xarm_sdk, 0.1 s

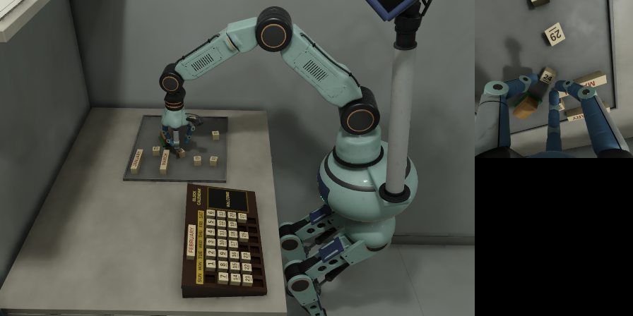R 540 -88 65, 1 -1 -100, 84 54 0, 23, tips 0 -38 147, 9 5 147, -9 5 147. Base. Camera 443 1186 960, -7 -80 -60, -100 7 2
arm.set_servo_cartesian([540.0, -88.3, 64.8, 179.8, 0.6, 122.9])
arm.set_gripper_position(136)
arm.move_thumb(0.0, -37.9, 146.6)
arm.move_index(8.6, 4.9, 146.9)
arm.move_middle(-8.9, 5.2, 146.7)
base.move(0.0, 0.0, 0.0)

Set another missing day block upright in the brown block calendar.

arm.set_servo_cartesian([541.1, -88.5, 61.2, 179.8, 0.6, 122.9])
arm.set_gripper_position(137)
arm.move_thumb(0.0, -38.1, 146.8)
arm.move_index(8.3, 4.9, 146.9)
arm.move_middle(-8.7, 4.8, 146.7)
base.move(-0.1, 0.2, 0.0)
